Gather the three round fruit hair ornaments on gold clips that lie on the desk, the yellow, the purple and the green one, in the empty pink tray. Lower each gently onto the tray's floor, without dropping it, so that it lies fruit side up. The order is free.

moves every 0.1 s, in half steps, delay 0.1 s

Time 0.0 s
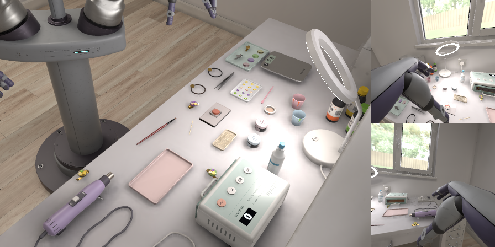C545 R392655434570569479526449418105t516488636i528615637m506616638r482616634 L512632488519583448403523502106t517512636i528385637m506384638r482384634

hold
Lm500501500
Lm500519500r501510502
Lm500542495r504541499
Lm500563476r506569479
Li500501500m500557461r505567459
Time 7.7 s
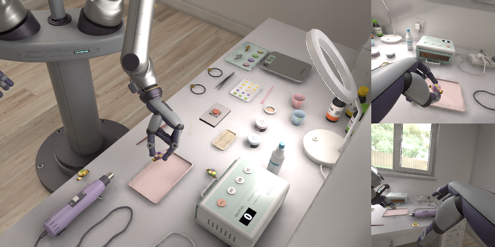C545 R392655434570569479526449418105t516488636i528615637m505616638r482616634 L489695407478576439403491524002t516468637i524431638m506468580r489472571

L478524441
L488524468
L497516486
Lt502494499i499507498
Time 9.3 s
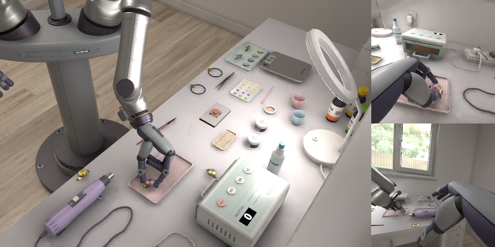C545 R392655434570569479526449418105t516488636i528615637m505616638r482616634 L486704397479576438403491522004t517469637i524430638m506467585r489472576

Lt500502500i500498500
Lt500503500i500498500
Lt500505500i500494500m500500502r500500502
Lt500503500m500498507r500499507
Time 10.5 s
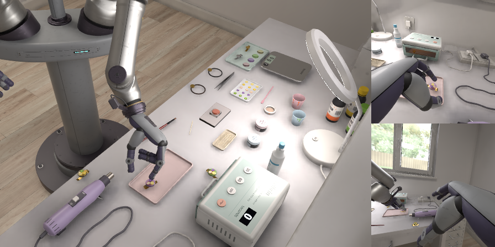C545 R392655434570569480526449418105t516488636i528615637m505616638r482616634 L476694401475575439404491528022t516479637i525419639m505464598r489469588

L399494532500518500500
L397502533502518500500
L403512531502516500500
L414522527500514500500
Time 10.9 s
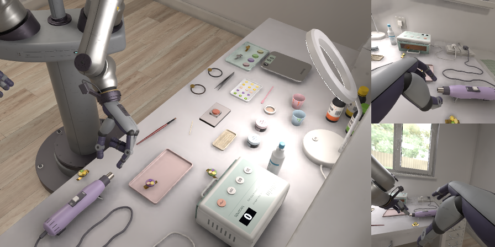C545 R392655434570569480526450418105t516488636i528615637m506616638r482616634 L454693408468576443409491540022t516480637i525419639m506464598r489469588

L440530516500512502500
L466528506
L486514501500502500500
hold
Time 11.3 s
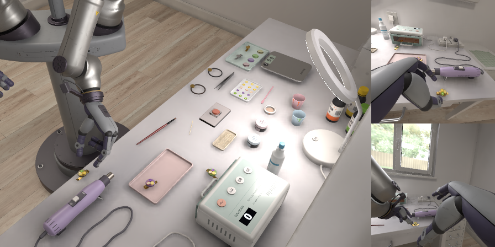C545 R392655434570569479526449418105t516488636i528615637m505616638r482616634 L442698411464576446412491546022t516480637i525419639m505464598r489469588

hold
L500500500
L499504496
L495516487
L493524481500502500500t500498500i500503499
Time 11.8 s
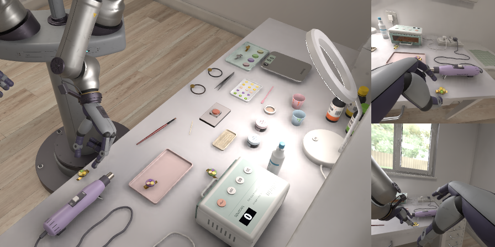C545 R392655434570569479526449418105t516488636i528615637m506616638r482616634 L442699410464576445412491546022t516480637i525419639m506464598r489469588

L492526481t500494500i499507499m500501499r500500498
L492524483t500496500i500504500m500500501r500500501
L493520489m500500501r500501500
L496512493r500500501
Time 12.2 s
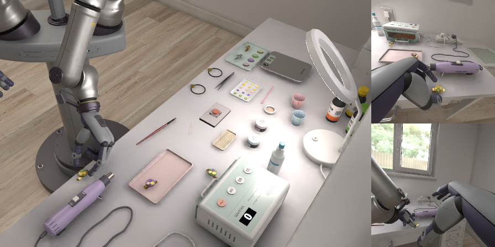C545 R392655434570569479526449418105t516488636i528615637m506616638r482616634 L440704406463576446412491547015t517475637i525424638m506464598r489469588

Lt500499500i500502500
Li500501500
hold
Li500499500
